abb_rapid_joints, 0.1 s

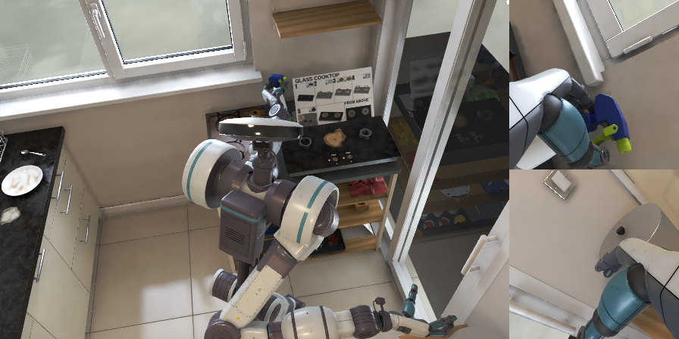R joints -40 -21 67 143 46 -17 89, 83 -616 249, 95 -27 -17, -29 -95 -12, 119, tips 21 -14 152, 30 130 154, 6 130 155. L joints 45 7 3 79 -52 -42 154, 943 429 206, 100 3 0, 3 -98 21, 59, tips 22 -17 154, 30 -96 155, 6 -96 155. Torso joints 513. Base. Camera -701 -526 1660, 54 39 -74, 51 -86 -8
T_ROB_R: MoveAbsJ [-40.1,-20.9,66.7,142.8,45.7,-16.9,89.0], vmax, fine, tool0;
T_ROB_R: g_MoveTo 119.0;
T_ROB_R: Set_thumb [21.3,-13.6,151.9];
T_ROB_R: Set_index [29.9,129.6,153.6];
T_ROB_R: Set_middle [5.8,130.3,154.5];
T_ROB_L: MoveAbsJ [45.5,7.0,2.5,79.4,-51.7,-41.5,153.6], vmax, fine, tool0;
T_ROB_L: g_MoveTo 58.6;
T_ROB_L: Set_thumb [21.9,-17.2,153.6];
T_ROB_L: Set_index [29.7,-96.2,155.0];
T_ROB_L: Set_middle [6.0,-96.2,155.0];
Set_torso [512.8];
Set_base [0.0,0.0,0.0];

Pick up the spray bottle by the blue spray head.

T_ROB_R: Set_thumb [21.3,-13.4,152.0];
T_ROB_R: Set_index [30.0,129.5,153.6];
T_ROB_R: Set_middle [5.7,130.2,154.5];
T_ROB_L: MoveAbsJ [45.4,7.0,2.5,79.3,-51.7,-41.5,153.7], vmax, fine, tool0;
T_ROB_L: g_MoveTo 59.7;
T_ROB_L: Set_thumb [21.7,-11.6,153.5];
T_ROB_L: Set_index [29.7,-86.8,155.0];
T_ROB_L: Set_middle [6.0,-97.0,154.0];
Set_base [-0.1,0.0,0.0];
